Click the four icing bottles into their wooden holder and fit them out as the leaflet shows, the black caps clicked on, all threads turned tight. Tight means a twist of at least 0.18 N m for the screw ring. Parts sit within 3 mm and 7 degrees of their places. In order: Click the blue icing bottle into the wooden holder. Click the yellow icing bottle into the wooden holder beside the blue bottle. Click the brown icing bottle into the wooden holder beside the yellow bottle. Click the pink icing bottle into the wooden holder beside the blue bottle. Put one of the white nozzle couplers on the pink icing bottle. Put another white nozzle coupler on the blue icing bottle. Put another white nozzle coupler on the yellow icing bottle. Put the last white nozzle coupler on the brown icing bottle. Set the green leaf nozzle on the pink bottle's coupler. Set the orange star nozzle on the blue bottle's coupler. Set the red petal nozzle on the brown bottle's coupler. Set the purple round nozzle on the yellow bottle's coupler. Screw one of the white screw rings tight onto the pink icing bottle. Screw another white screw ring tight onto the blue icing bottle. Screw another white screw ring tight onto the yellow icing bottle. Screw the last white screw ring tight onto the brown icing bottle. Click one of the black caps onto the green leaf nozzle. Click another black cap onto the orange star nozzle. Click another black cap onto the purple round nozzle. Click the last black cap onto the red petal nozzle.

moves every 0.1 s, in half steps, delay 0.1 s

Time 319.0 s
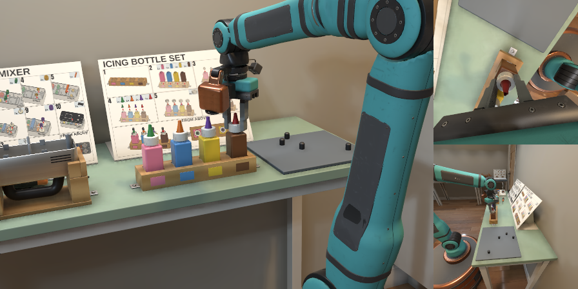C518 R507599587500600500586500449035

R500498500500558500500
R500498500500594500500
R501498499500622500500
R501498499500640500500
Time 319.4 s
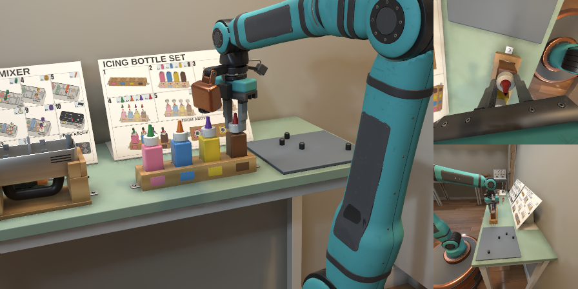C518 R507599587500600500566500425035

R501498499500646500500
R501498499500648500500
R501498499500646500500
R501498499500648500500
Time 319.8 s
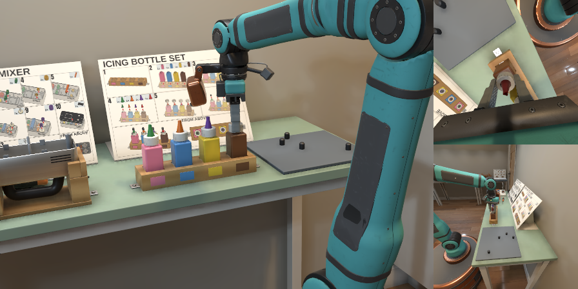C518 R507599587500600500492500400035

R500498497500646500500
R500498497500648500500
R500498497500646500500
R501498496500648500500
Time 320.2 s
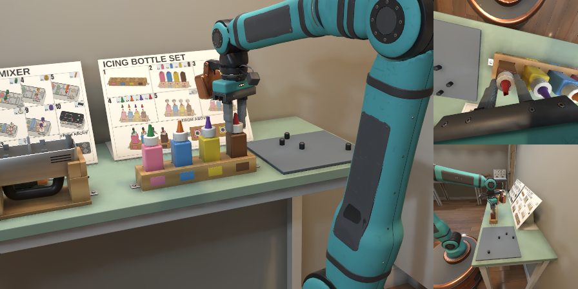C518 R507600587500600500422500437035

R501498496500646500500
R500498497500648500500
R500498497500648500500
R498498496500648500500
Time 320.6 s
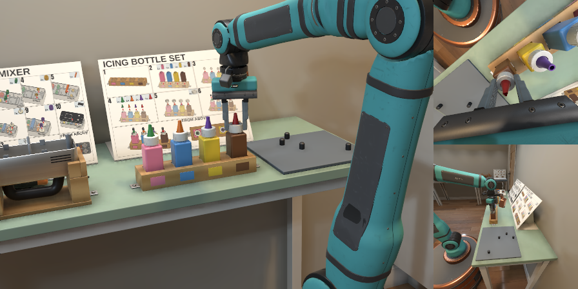C518 R508600587500600500403500524035

R498498496500646500500
R498498496500646500500
R498498496500646500500
R498498496500644500500
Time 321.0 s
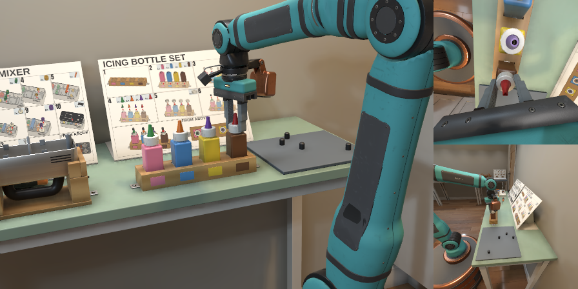C518 R508600587500600500450500587035

R500498497500630500500
R500498497500606500500
R500498497500570500500
R501498499500538500500
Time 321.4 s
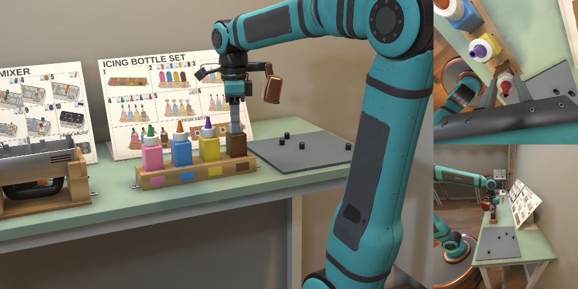C518 R507600587500600500505500600036

hold
hold
hold
R503498497500502500510
hold
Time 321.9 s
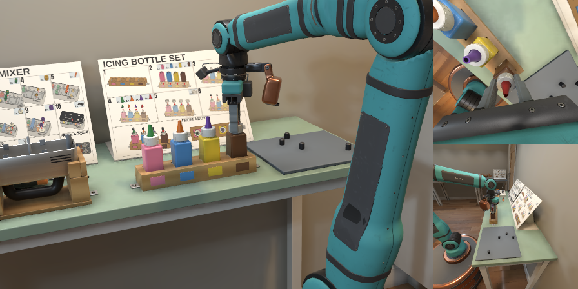C518 R507600587500600500515500599035

hold
hold
hold
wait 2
R500498497500500500460
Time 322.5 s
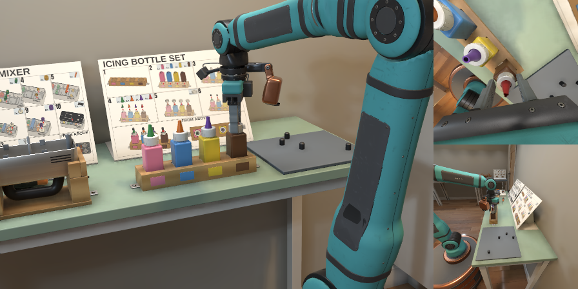C518 R508600587500600500516500599045

R500498497500500500460
R500498497500500500464
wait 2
R500498497500516500500
R500498497500538500500
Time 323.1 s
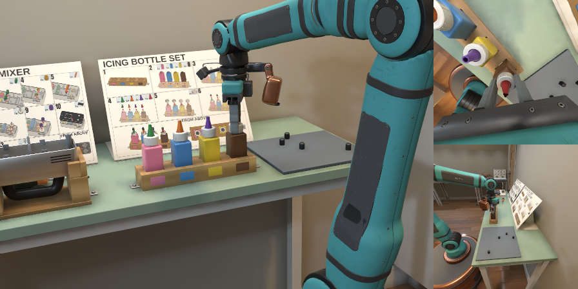C518 R508600587500600500516500599035

R500498497500560500500
R500498497499572501500
R501498496499562501500
R501498496500542500500
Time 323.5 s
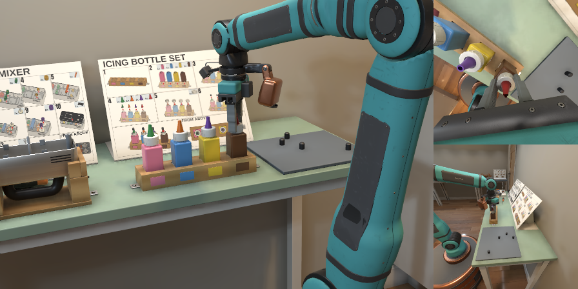C518 R507600587500600500543500590035

hold
hold
hold
hold
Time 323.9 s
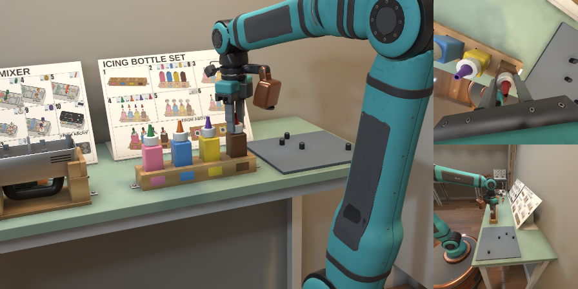C518 R507600587500600500553500585035

R500498497499504501510
hold
hold
R501498499500502500500
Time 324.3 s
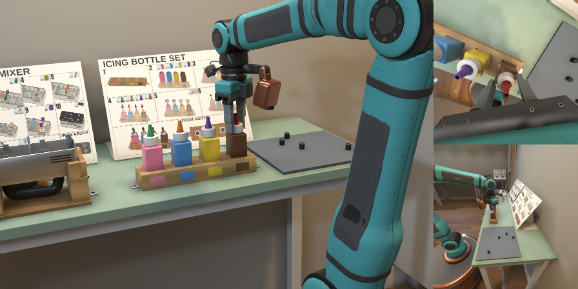C518 R507600587500600500554500584045

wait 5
R501500499
hold
hold
hold
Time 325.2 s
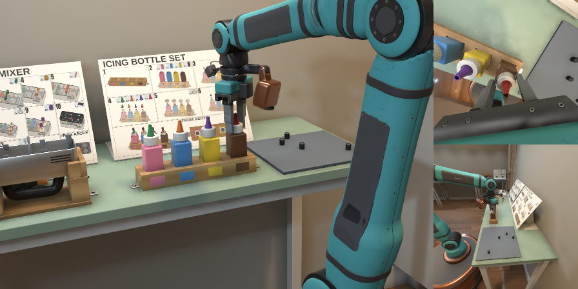C518 R507600587500600500555500584045

R501494499
R503480497
R504462496500498500500
R517444491500484500500
R534438490500464500500
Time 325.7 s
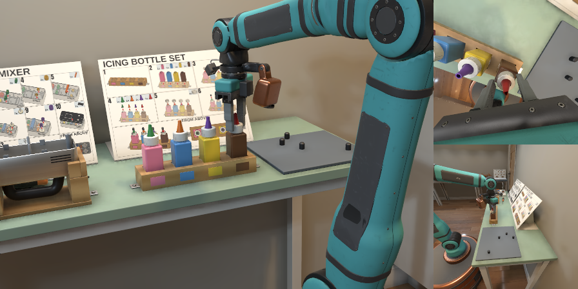C518 R508598587500600500555500584045

R560450506500436500500
R580468531500414500500
R594498563500398500500
R599520587500392500500
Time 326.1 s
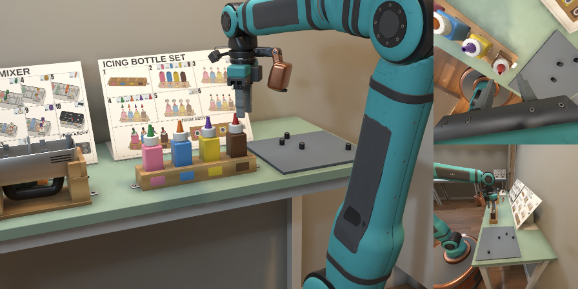C518 R517589588500600500523500597045

R599540602501388499482
R593552611501386499500
R588562617501384499500
R578568624501380499500
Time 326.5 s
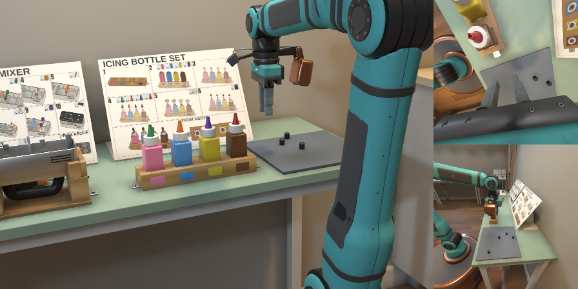C518 R532595604500600499462501593027

R564568622503376500500
R542562610503374500500
R522552586503372500500
R509542552503372500500
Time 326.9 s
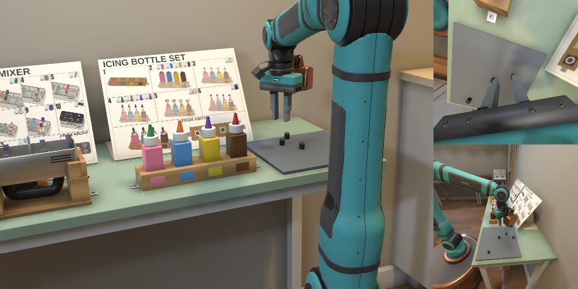C518 R541605621500600499417500556027

R502534524503378500500
R500528506503390500500
R499520499503412500500
R500516497500442500500
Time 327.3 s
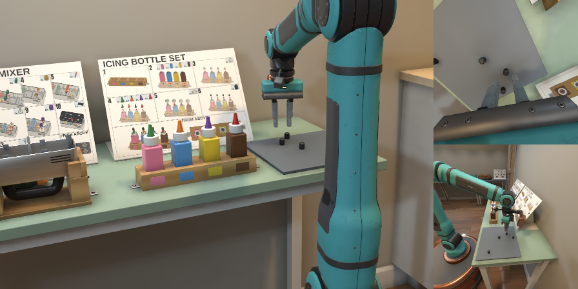C518 R542611628500600500400500491027

R501510499500470500500
hold
hold
hold
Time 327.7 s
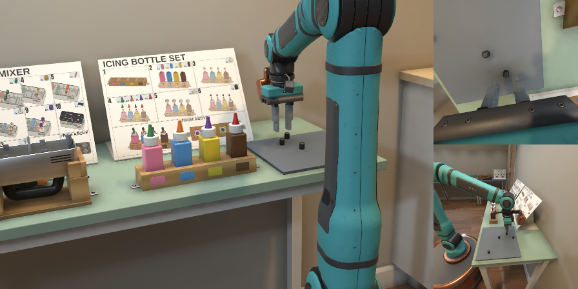C518 R542614628500600500406500466027

hold
hold
R497498497
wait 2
R500496497
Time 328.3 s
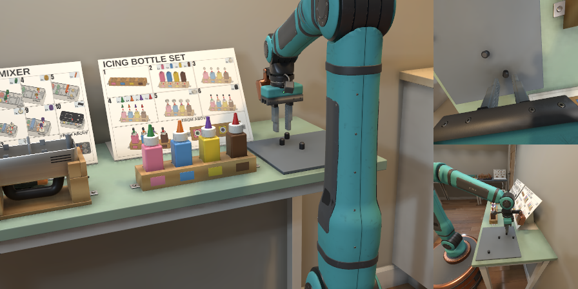C518 R542614628500600500406500466027

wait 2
R500512497
R500528497
R500542497
R500544497
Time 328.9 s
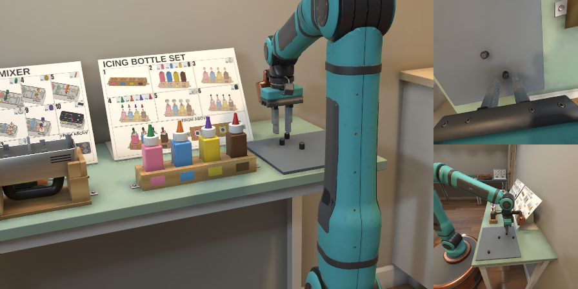C518 R542616628500600500406500466027

R500538497
R500528497
R500516497
hold
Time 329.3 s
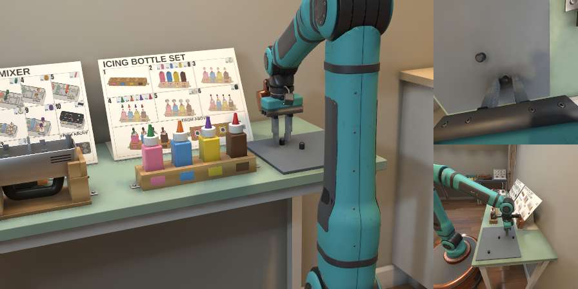C518 R542623628500600500406500466027

hold
R501498499500498500473
hold
hold
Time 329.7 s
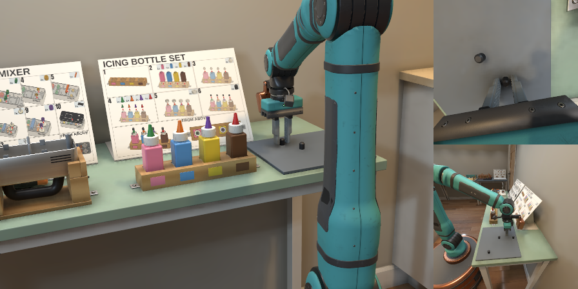C518 R542623628500600500406500465015

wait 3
R493482493
R483466487
R456444468
R429432447
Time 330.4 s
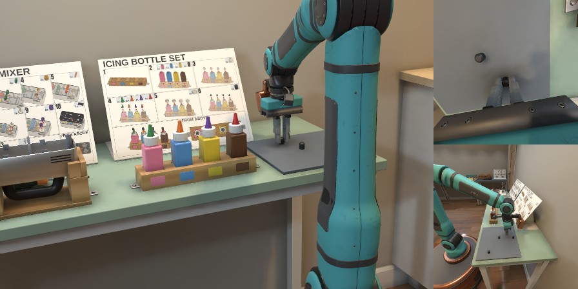C518 R541622627500600500406500465015

R403424429
R386420417
R376422410
R371422407
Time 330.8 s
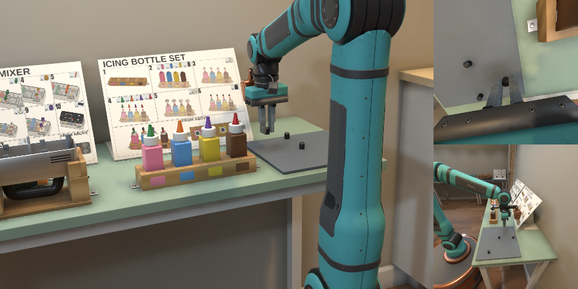C518 R526609617501600500406501465015

R369426406
R369428406
R370430404
R368430404
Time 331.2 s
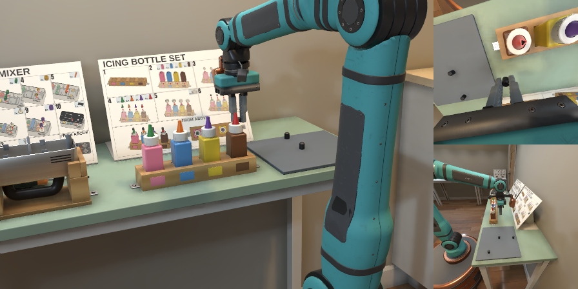C518 R508599604501600500406501465015

R368432404
R366436403
R366438403
R366442403
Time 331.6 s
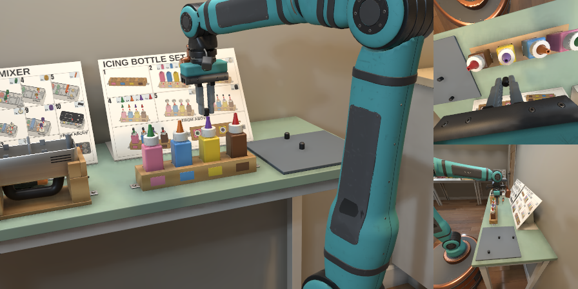C518 R487588589501600501406501465015

R370448404
R378458411
R398476425
R423492442
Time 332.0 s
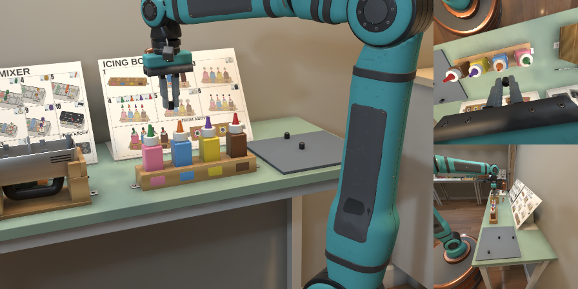C518 R466580575501600501406501465015

R453508465
R477520484
R493524493
R500524497
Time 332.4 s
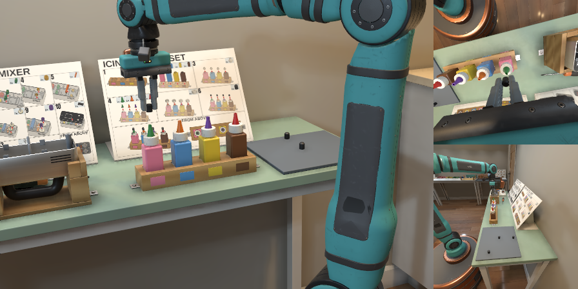C518 R456580567501600500406501465015

R501518499
R501512499
hold
hold
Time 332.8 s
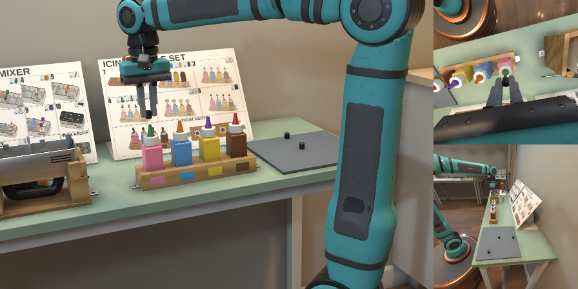C518 R455584567500600500406500465015

hold
R503498500
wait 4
R503498500
hold
hold
R503508500
R503518500
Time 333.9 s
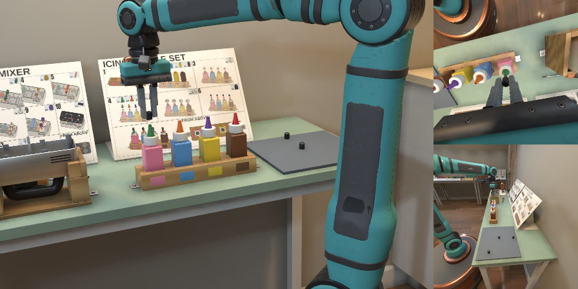C518 R456584567500600500406500465015

R503524500
R501522499
R501520499
R501520499
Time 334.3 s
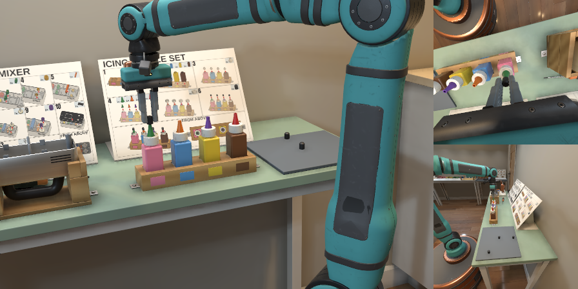C518 R456587567500600500406500465015

R501520499
R501518499
R501518499
R501522499
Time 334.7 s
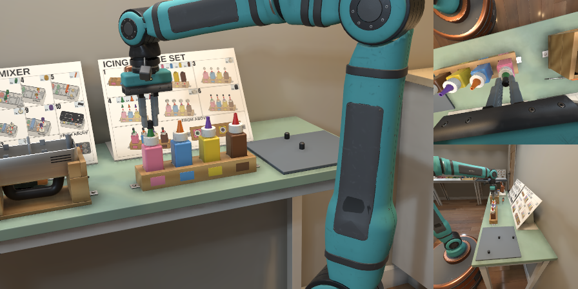C518 R456590567500600500406500465015

hold
hold
hold
hold
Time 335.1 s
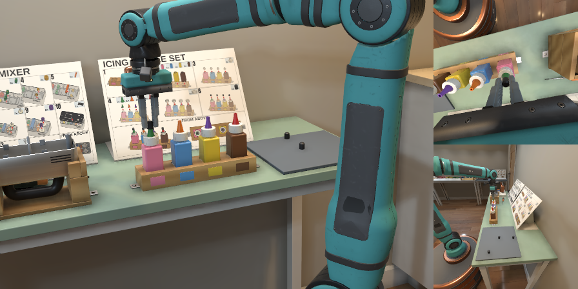C518 R456590567500600500406500465015

R503506500
R503496500
R503494500
hold
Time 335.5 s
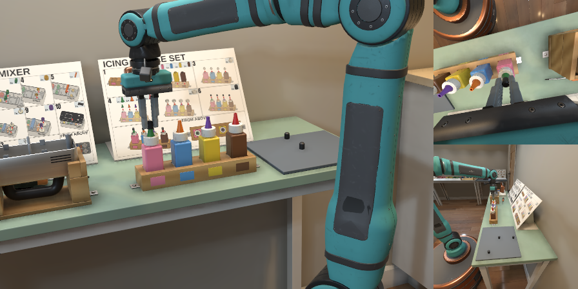C518 R456590567500600500406500465015

hold
hold
R501494499500500500510
hold
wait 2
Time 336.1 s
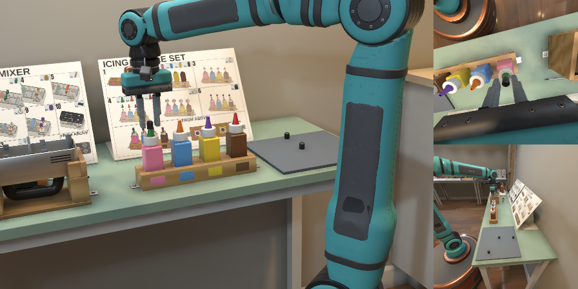C518 R456590567500600500406500465025

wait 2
R503478500
R509460503
R533448514
R565452530
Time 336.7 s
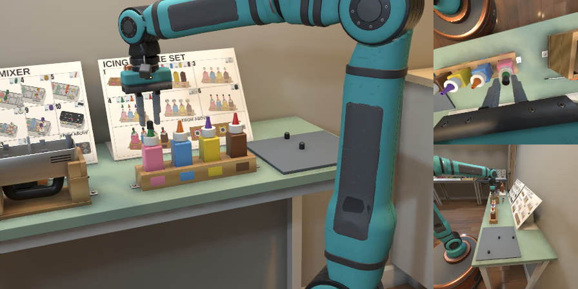C518 R456587568500600500406500465025

R605464551
R636478569
R656492579
R664504582
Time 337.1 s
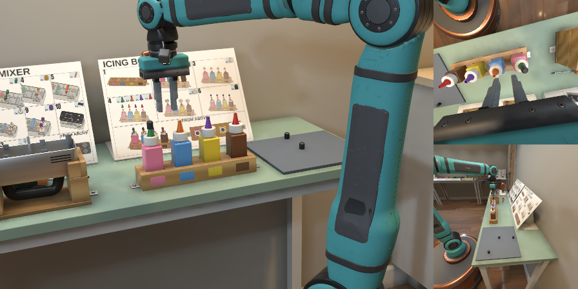C518 R469581574500600499406500465025

R667514581
R667520581501500499503
R667524581
R666528583
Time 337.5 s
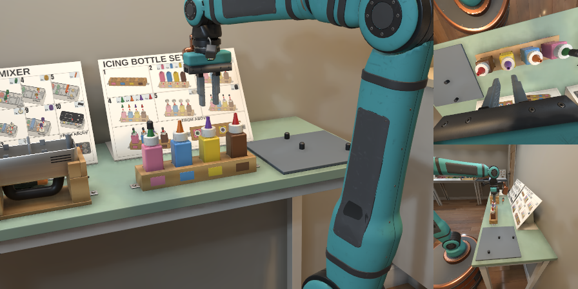C518 R498583589499600499406499465028

R664534582503500497500
R663540580
R661548579
R660554577
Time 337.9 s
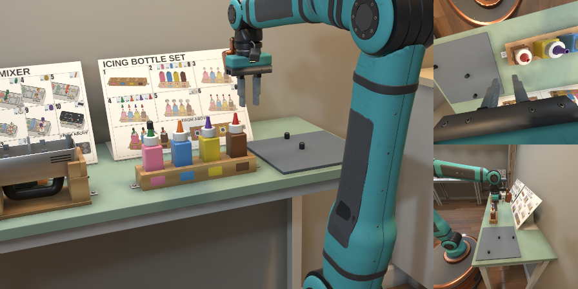C518 R523589602499600499406499465028

R654568575
R643576570
R612582555
R579580538
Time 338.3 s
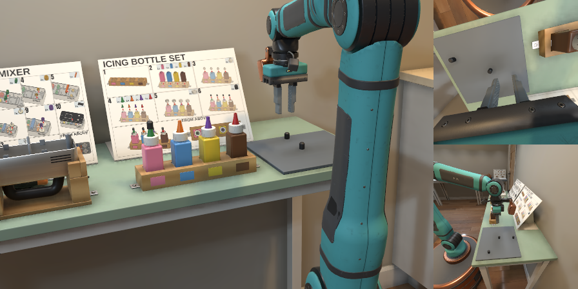C518 R547599613499600499406499465028

R543568518
R519550506
R506536500
R501526499
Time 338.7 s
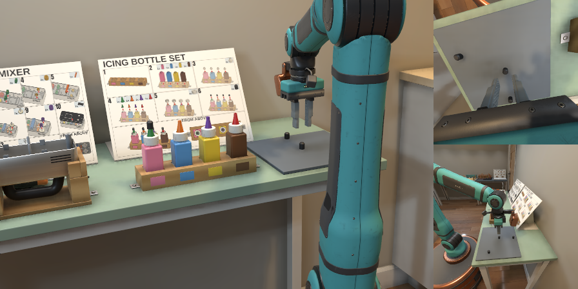C518 R555609617500600500406500465028

R500518500
R501512499
hold
R500502497
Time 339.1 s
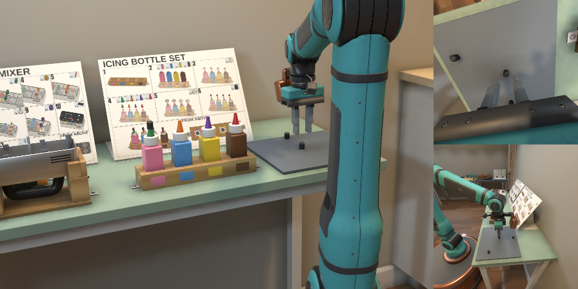C518 R555613617500600500406500465028

hold
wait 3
R498498496
hold
hold
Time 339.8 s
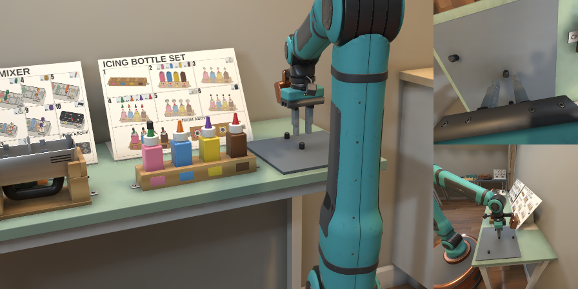C518 R555614617500600500406500465028

hold
hold
R501512499
R500526497
R500540497
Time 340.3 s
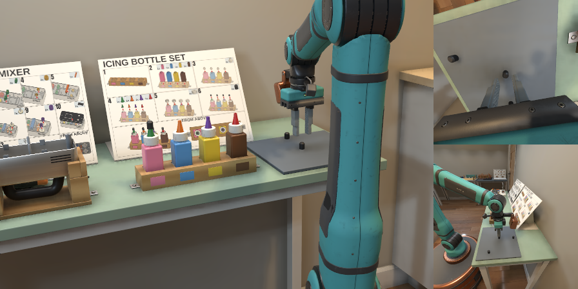C518 R555615617500600500406500465028

R499542499
R501538499
R501530499
R501518499
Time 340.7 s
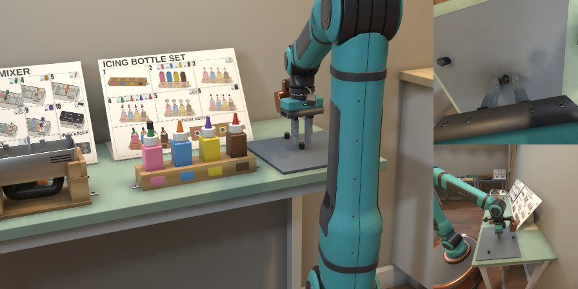C518 R554621617500600500406500465028

hold
hold
R500498497500500500472
hold
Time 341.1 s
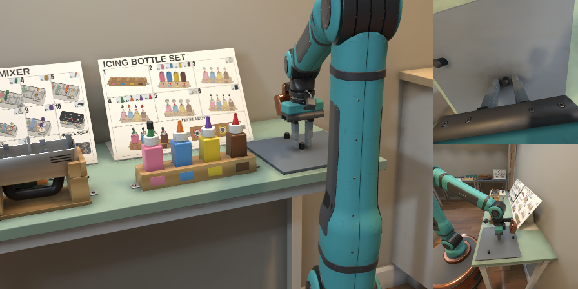C518 R555623617500600500406500465017

hold
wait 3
R493482496
R480464492
R448440482
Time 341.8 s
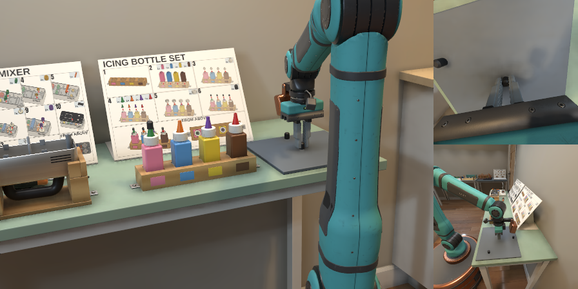C518 R554623617500600500406500465014

R414422472
R383412462
R365410454
R355412450
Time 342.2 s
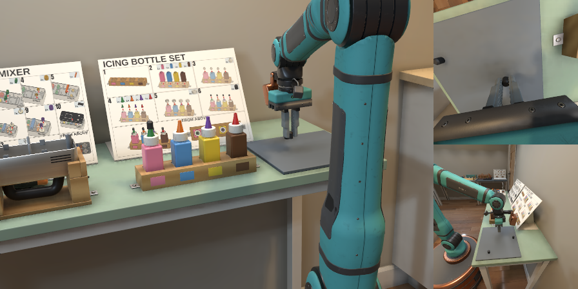C518 R544613614501600500406501465014

R352414445
R349416442
R349418439
R349420436
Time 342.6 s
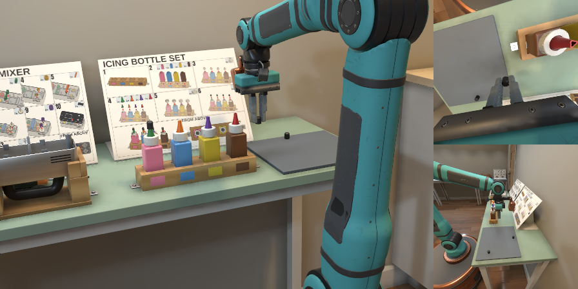C518 R521599606501600500406501465014

R350424432
R350428426
R353432418
R361438409
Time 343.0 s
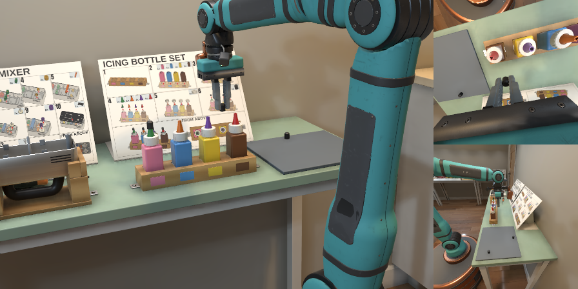C518 R497587596501600500406501465014

R375450400
R410470400
R444492410
R476510437
